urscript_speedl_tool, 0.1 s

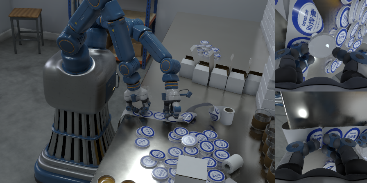R 58 786 1224, 26 97 -5, 94 -26 -20, 3, tips 0 -14 108, 15 13 110, -15 12 110. L 206 767 1164, 11 82 -56, 15 -57 -81, 45, tips 0 36 108, 15 -35 110, -18 -27 108. Camera 803, 3 49 87, 100 -6 0

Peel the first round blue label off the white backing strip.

speedl(in_tool([0.000, 0.000, 0.000, 0.00, 0.00, 0.00]), a=5) # right
rq_move(238) # right
set_thumb([0.000, 0.000, 0.000]) # right
set_index([0.002, -0.011, -0.008]) # right
set_middle([0.000, 0.000, 0.000]) # right
speedl(in_tool([0.000, 0.000, 0.000, 0.00, 0.00, 0.00]), a=5) # left
rq_move(189) # left
set_thumb([0.000, 0.000, 0.000]) # left
set_index([0.000, 0.000, 0.000]) # left
set_middle([0.000, 0.000, 0.000]) # left
